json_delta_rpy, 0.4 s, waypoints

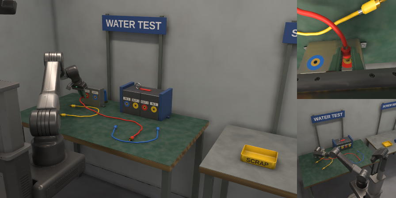R 786 336 81, 42 -3 -91, 8 100 0, 17. Base. Camera -797 -866 712, 87 37 -32, 40 -92 2

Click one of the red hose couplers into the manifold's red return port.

{"arm": {"position": {"x": 21.6, "y": -2.2, "z": 1.5}, "rotation": {"roll": 0.0, "pitch": 0.0, "yaw": -0.1}, "grip": 0.00}, "base": {"forward": -0.4, "left": 0.0, "turn_left": 0.1}}
